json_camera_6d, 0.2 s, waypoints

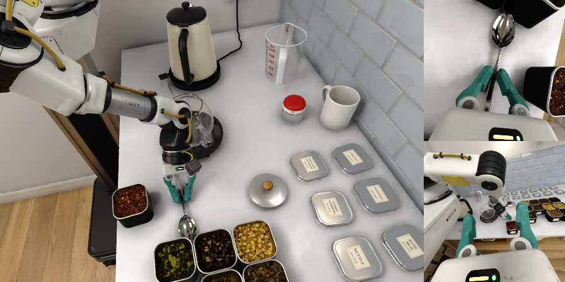R -444 -55 357, 96 -21 18, 28 68 -67, 72. L -72 131 636, 7 97 24, -97 12 -22, 6. Camera 587, -7 -63 -78
{"right": {"position": [-0.444, -0.055, 0.357], "rotation": [-0.017, -0.697, -0.717, 0.280, 0.685, -0.673], "gripper": 0.072}, "left": {"position": [-0.072, 0.131, 0.636], "rotation": [0.239, 0.218, -0.946, -0.969, 0.119, -0.217], "gripper": 0.006}}

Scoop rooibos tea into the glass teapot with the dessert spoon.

{"right": {"position": [-0.443, -0.055, 0.357], "rotation": [-0.017, -0.698, -0.716, 0.280, 0.684, -0.674], "gripper": 0.072}, "left": {"position": [-0.072, 0.128, 0.633], "rotation": [0.239, 0.219, -0.946, -0.969, 0.118, -0.217], "gripper": 0.000}}
